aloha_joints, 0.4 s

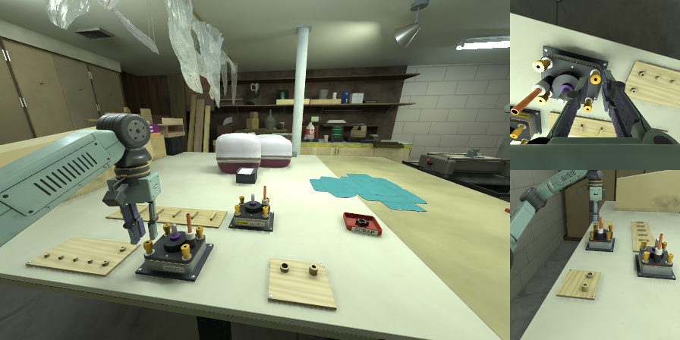R joints -60 116 64 87 63 115 157, 680 82 111, 0 1 -100, 29 96 1, 23. Torso joints 600. Base. Camera 243 -35 377, 89 -36 -28, -37 -93 0
[-1.044, 2.021, 1.109, 1.515, 1.104, 2.014, 2.748, 0.20, 0.600, 0.000, 0.000, 0.000]

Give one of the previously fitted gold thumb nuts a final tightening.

[-1.149, 2.074, 1.018, 1.649, 0.970, 2.009, 2.654, 0.54, 0.600, 0.000, 0.000, 0.000]
